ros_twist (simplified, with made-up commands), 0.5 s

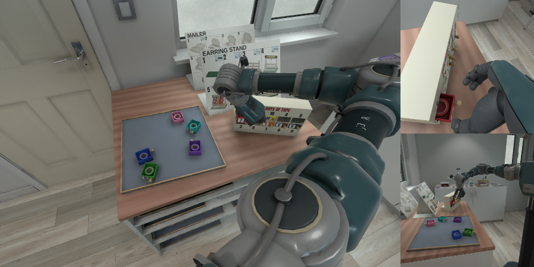R 287 -568 964, 28 -34 -90, -93 -32 -17, 59, tips 15 10 124, 24 84 126, 6 83 125, -10 40 66, -22 39 59. Base. Head -50 48. Camera 102 -67 1421, 43 -51 -74, -77 -64 0

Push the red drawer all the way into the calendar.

twist: {linear: {x: 0.023, y: -0.013, z: -0.006}, angular: {x: -0.28, y: 0.21, z: 0.42}}
gripper: {position: 0.059}
thumb: {thumb_x: 0.000, thumb_y: 0.000, thumb_z: 0.000}
index: {index_x: 0.000, index_y: 0.000, index_z: 0.000}
middle: {middle_x: 0.000, middle_y: 0.000, middle_z: 0.000}
ring: {ring_x: 0.000, ring_y: 0.000, ring_z: 0.000}
little: {little_x: 0.000, little_y: 0.000, little_z: 0.000}
cmd_vel: {linear: {x: 0.000, y: 0.000}, angular: {z: 0.000}}
head: {pan: 0.00, tilt: 0.00}
